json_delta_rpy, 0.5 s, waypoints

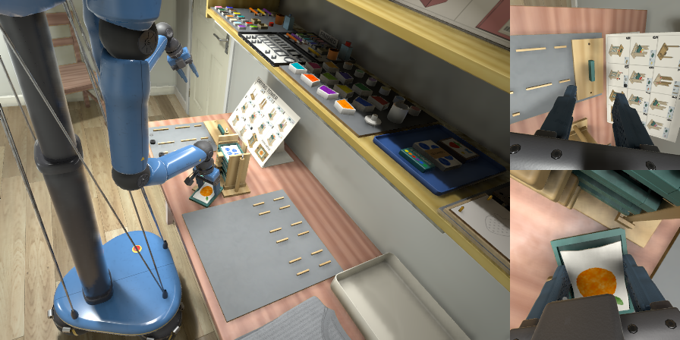R 365 -60 32, 21 8 -97, 58 -81 6, 68. L 421 379 309, 53 0 -85, 82 -23 51, 46. Base. Camera -29 -920 954, 44 63 -64, 88 -44 17

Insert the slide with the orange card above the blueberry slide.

{"right": {"position": {"x": -6.0, "y": 5.1, "z": 7.9}, "rotation": {"roll": -0.7, "pitch": 1.1, "yaw": 0.1}, "grip": 0.37}, "left": {"position": {"x": 0.2, "y": 0.4, "z": -0.3}, "rotation": {"roll": 0.2, "pitch": -0.1, "yaw": -0.2}}, "base": {"forward": 0.1, "left": 0.1, "turn_left": 0.0}}
